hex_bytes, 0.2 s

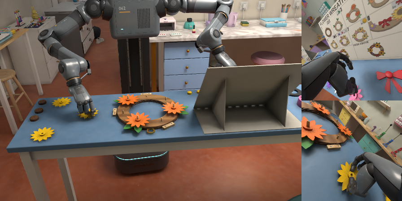R -295 594 931, 0 100 -1, 57 -1 -82, 6, tips 17 29 107, 25 60 109, 6 44 66, -13 41 58. L 344 517 1084, 0 100 0, -70 0 71, 12, tips 17 -26 107, 26 -66 109, 6 -43 75, -13 -41 67. Base. Camera 603, -1 49 87, 100 2 0

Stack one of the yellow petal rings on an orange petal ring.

95A83D7228007FF81CFFF8108037FA8008008008008007EE800800800800800800800800800DF3800800800800800800800800800800800800800800800
